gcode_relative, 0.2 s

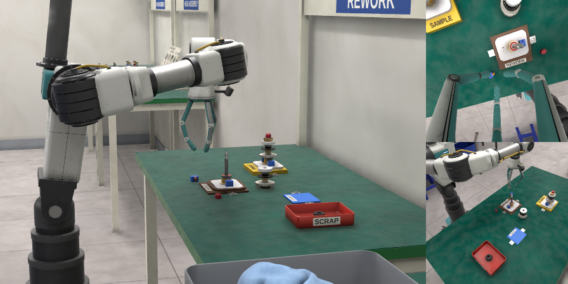R 457 260 114, -1 -1 -100, -76 -65 1, 35, tips 0 -24 200, 21 12 200, -21 12 200. Camera -47 -1779 533, 25 95 -19, 97 -26 0

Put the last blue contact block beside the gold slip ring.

G91 G1 X-8.2 Y16.9 Z-19.8 A0.2 B0.0 C20.2 S35.0
